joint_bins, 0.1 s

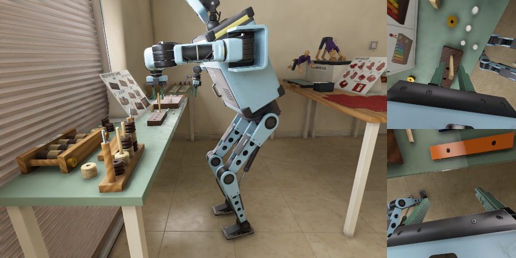R joints 119 144 -112 115 82 -63 -18, 92 -636 805, 15 -3 -99, -18 -98 1, 110. L joints 115 -1 -92 90 -92 88 -11, 424 -88 896, 1 0 -100, -98 20 -1, 32. Torso joints 398. Base. Camera 483 1163 1109, -19 -93 -32, -98 21 -5

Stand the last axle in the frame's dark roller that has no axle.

128 128 128 128 128 128 128 255 128 128 128 128 128 128 128 0 128 128 128 128
